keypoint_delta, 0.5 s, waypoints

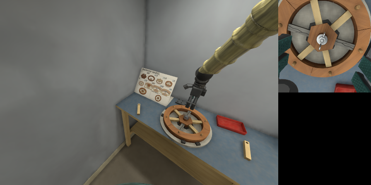R 372 461 521, 0 100 0, 61 0 79, 112. Base. Head 8 35. Camera 657, 0 57 82, 100 0 0

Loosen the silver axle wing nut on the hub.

R514500488495501499506500501 B503500505
